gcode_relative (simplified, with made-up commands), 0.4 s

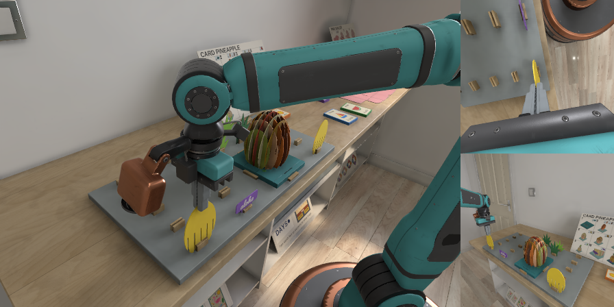R 281 446 142, 0 0 -100, -95 -32 0, 1. Camera -91 628 520, 71 -46 -53, -51 -86 6

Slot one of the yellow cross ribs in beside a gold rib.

G91 G1 X0.2 Y-0.2 Z18.5 A0.0 B0.0 C0.0 S0.0
